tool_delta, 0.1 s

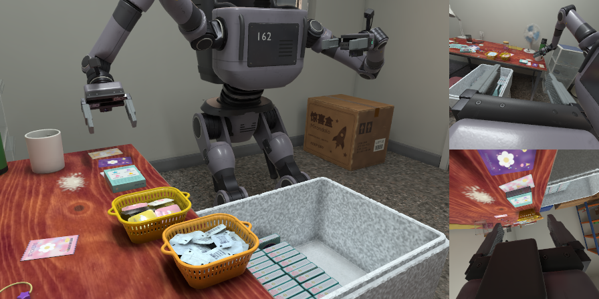R -281 236 852, 38 60 -70, 89 -3 45, 94. L 361 53 1151, -81 7 -59, -59 4 81, 94. Camera 1051, 0 33 94, 100 -1 0

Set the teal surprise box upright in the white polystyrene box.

R507492539498497495500 L500500500
